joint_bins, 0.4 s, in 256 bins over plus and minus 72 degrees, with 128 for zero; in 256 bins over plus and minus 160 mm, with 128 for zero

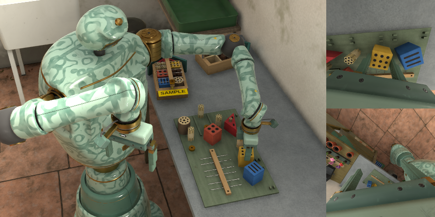R joints 148 41 -113 86 -103 135 -113, 441 -261 456, -1 0 -100, -96 -26 1, 110. L joints 95 47 -105 93 113 -87 107, 505 269 69, 0 0 -100, 57 -82 0, 51. Torso joints 347. Base. Camera 968 -748 1262, -48 57 -67, 77 64 -2

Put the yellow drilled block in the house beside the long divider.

128 128 128 128 128 128 128 255 131 129 128 129 131 125 129 104 128 128 128 128
